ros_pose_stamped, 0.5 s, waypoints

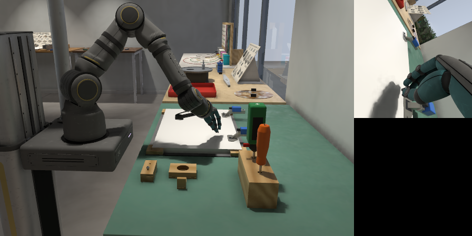R 491 167 58, 38 17 -91, 34 89 31, 3, tips 12 32 104, 20 47 105, 6 48 105. Base. Camera 416 -900 435, -6 95 -30, 100 6 -1
pose: {position: {x: 0.4913, y: 0.1673, z: 0.0584}, orientation: {x: 0.202, y: 0.956, z: 0.125, w: 0.170}}
gripper: {position: 0.0028}
thumb: {thumb_x: 0.0124, thumb_y: 0.0319, thumb_z: 0.1042}
index: {index_x: 0.0200, index_y: 0.0469, index_z: 0.1051}
middle: {middle_x: 0.0056, middle_y: 0.0476, middle_z: 0.1054}
base: {forward: 0.0000, left: 0.0000, turn_left: 0.000}

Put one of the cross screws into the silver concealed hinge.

pose: {position: {x: 0.5088, y: 0.1836, z: 0.0494}, orientation: {x: 0.202, y: 0.955, z: 0.127, w: 0.175}}
gripper: {position: 0.0000}
thumb: {thumb_x: 0.0127, thumb_y: 0.0344, thumb_z: 0.1035}
index: {index_x: 0.0192, index_y: 0.0460, index_z: 0.1052}
middle: {middle_x: 0.0055, middle_y: 0.0462, middle_z: 0.1043}
